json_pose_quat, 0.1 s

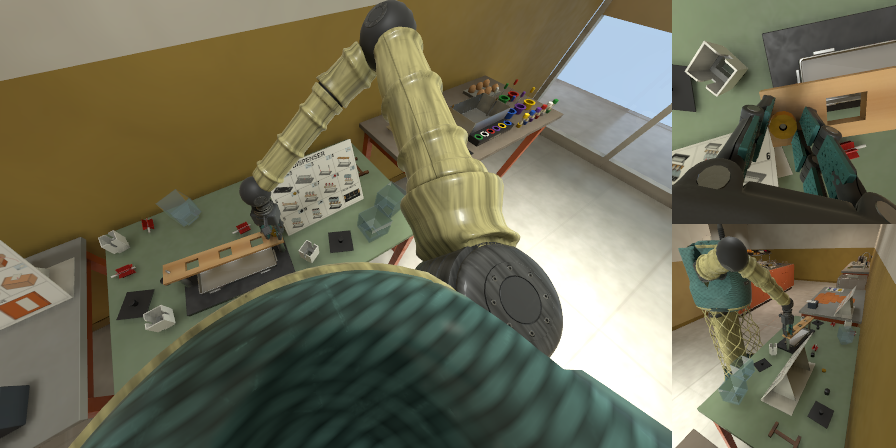R 593 -91 914, 1 0 -100, 61 79 0, 33. Base. Head -34 57. Camera 108 -40 1637, 45 -30 -84, -56 -83 0
{"arm": {"position": [0.593, -0.091, 0.914], "rotation": [0.004, 0.324, 0.946, 0.000], "gripper": 0.033}, "base": [0.000, 0.000, 0.000], "head": [-0.599, 0.999]}

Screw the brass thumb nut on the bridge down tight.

{"arm": {"rotation": [0.002, 0.322, 0.947, 0.002], "gripper": 0.039}, "head": [-0.597, 0.999]}
